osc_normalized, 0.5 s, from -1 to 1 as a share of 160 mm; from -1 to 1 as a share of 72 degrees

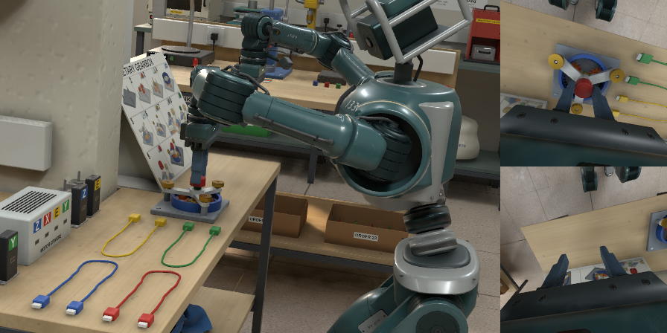R 386 -237 173, 0 0 -100, -1 100 0, 60. L 430 59 79, 1 0 -100, 0 100 0, 33. Base. Camera 38 1747 574, 16 -95 -26, -98 -19 9

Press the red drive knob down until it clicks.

[0.000, 0.000, 0.000, 0.000, 0.000, 0.000, -0.09, 0.000, 0.001, 0.014, 0.000, 0.000, 0.000, 1.00, 0.000, 0.000, 0.000]
